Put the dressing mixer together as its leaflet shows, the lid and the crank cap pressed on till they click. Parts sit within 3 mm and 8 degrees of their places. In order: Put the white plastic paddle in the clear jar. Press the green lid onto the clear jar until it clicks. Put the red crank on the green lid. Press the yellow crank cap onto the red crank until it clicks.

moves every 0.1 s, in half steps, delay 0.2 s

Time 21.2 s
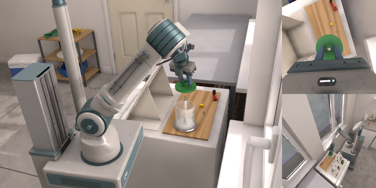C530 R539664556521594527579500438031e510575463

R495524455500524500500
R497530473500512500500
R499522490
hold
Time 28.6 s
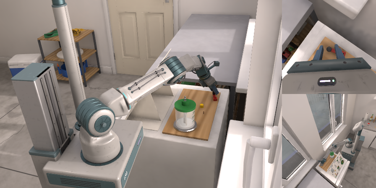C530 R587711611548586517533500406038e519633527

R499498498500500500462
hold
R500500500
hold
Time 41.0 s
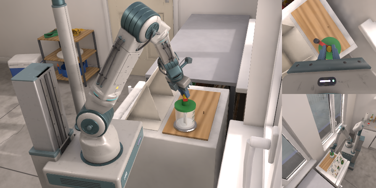C530 R537674544534589529564500423018e493562468

R501498502
hold
R500498500500500500522
hold
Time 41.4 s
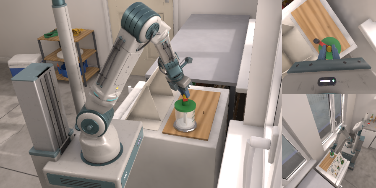C530 R537674544534590528564500423018e493562467

hold
hold
R500496500
R500482500
R500466500500500500504
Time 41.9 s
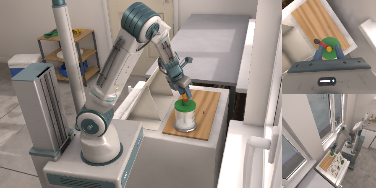C530 R537673544534590528564500423040e493562467

R500452500
R500442500500500500527
R500428500
R500420500500500500526
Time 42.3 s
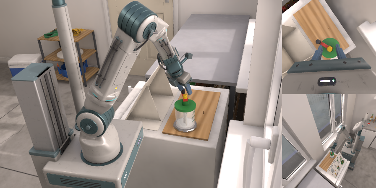C530 R537666545534590528564500423059e488560463

R500420500
R502428499500500500512
R502446499
R500464500
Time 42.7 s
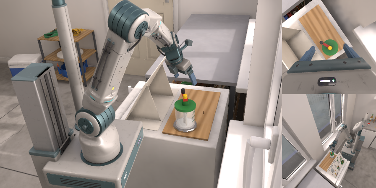C530 R537652544535589528564500423098e484558458

R500480500
hold
hold
hold
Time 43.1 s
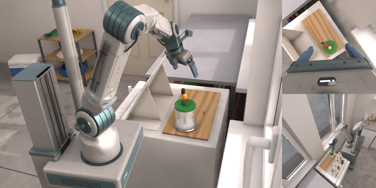C530 R537644544535589528564500423110e481558455

hold
hold
hold
hold
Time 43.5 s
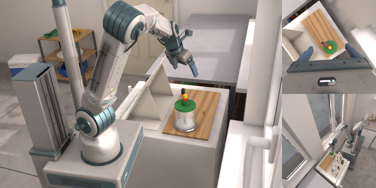C530 R537643544535589528564500423110e481558455

hold
R500500500
hold
hold
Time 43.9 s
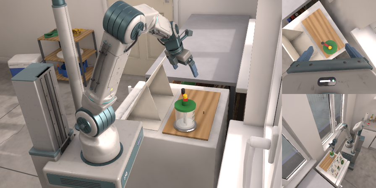C530 R537643544535589528564500423110e481558455

done
